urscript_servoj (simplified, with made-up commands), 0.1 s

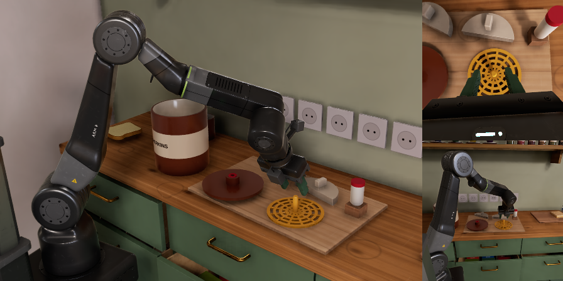R joints 59 32 79 31 52 114, 386 -470 87, 53 -8 -85, -15 -99 0, 46. Torso joints 421. Camera -688 -934 718, 77 50 -40, 53 -85 -4
servoj([1.0260, 0.5586, 1.3719, 0.5466, 0.9057, 1.9865])
rq_move(147)
set_torso([0.421])

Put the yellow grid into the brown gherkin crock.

servoj([1.0262, 0.5822, 1.3823, 0.5612, 0.8773, 1.9626])
